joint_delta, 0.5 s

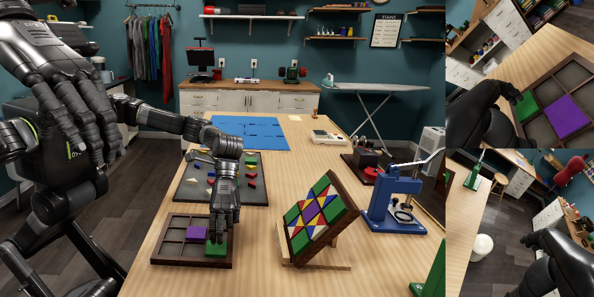R joints 127 45 -76 55 -99 97 -171, 556 -400 417, 0 0 -100, 100 0 0, 96, tips 15 -12 123, 21 106 124, 4 106 125, -13 107 122, -28 104 102. L joints 83 11 -71 63 86 -65 -23, 586 -49 60, 1 1 -100, -34 94 1, 68, tips 15 -6 124, 24 -88 126, 6 -88 126, -10 -40 66, -21 -39 59. Torso joints 268. Camera 854 -631 540, -38 85 -36, 91 41 2

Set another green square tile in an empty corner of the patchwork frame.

R500500500498500500498500 L453731544708552459464501t500500500i500500500m500500500r500500500l500500500
